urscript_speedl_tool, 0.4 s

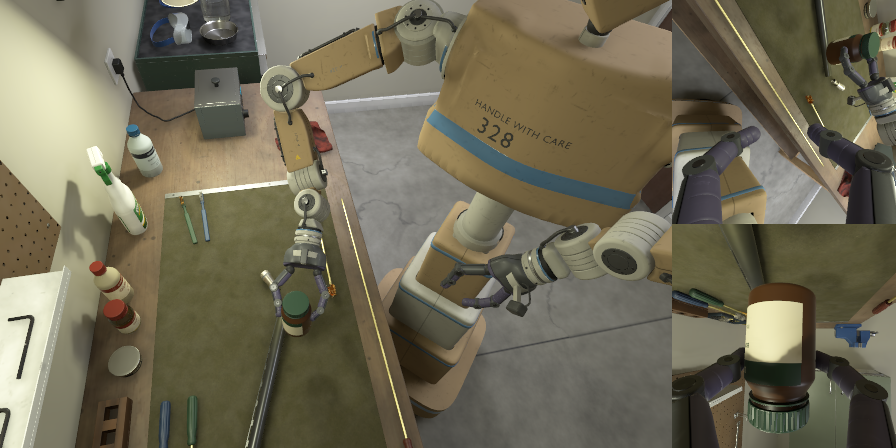R -44 784 330, -10 41 -91, 99 0 -11, 55, tips 0 -39 145, 0 32 146. L 270 677 333, -57 82 9, -76 -57 31, 46, tips 0 31 146, 0 -31 147. Camera 918, 4 81 58, 100 -5 0

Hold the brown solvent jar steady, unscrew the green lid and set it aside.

speedl(in_tool([-0.019, 0.208, 0.013, -0.35, 0.00, -0.16]), a=5) # right
rq_move(174) # right
set_thumb([0.000, 0.000, 0.000]) # right
set_index([0.000, 0.000, 0.000]) # right
speedl(in_tool([0.018, -0.002, -0.027, 0.38, -0.18, 1.10]), a=5) # left
rq_move(162) # left
set_thumb([0.000, 0.000, 0.000]) # left
set_index([0.000, 0.000, 0.000]) # left
